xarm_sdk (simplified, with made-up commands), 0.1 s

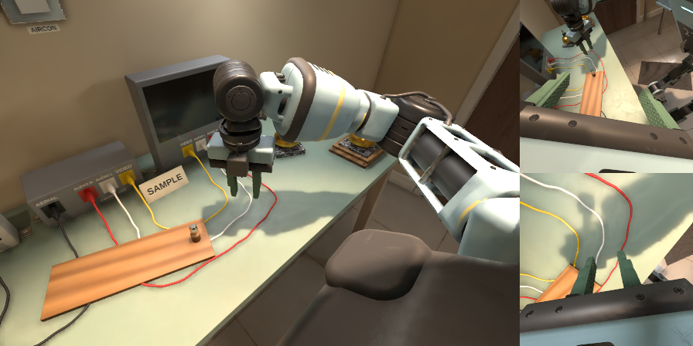R 473 -297 882, 1 -3 -100, -82 -58 1, 34. L 453 90 1082, -17 -85 -51, -81 41 -42, 110. Base. Camera 202 -61 1226, 54 -55 -64, -72 -70 0
right.set_servo_cartesian([472.7, -296.7, 881.6, 179.6, -1.9, -54.6])
right.set_gripper_position(266)
left.set_servo_cartesian([452.7, 90.0, 1082.4, -140.5, -49.0, -148.9])
left.set_gripper_position(850)
base.move(0.0, 0.0, 0.0)

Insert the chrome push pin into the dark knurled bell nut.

right.set_servo_cartesian([480.1, -258.9, 882.4, 180.1, -8.6, -27.4])
left.set_servo_cartesian([452.7, 90.1, 1082.8, -140.4, -49.0, -148.9])
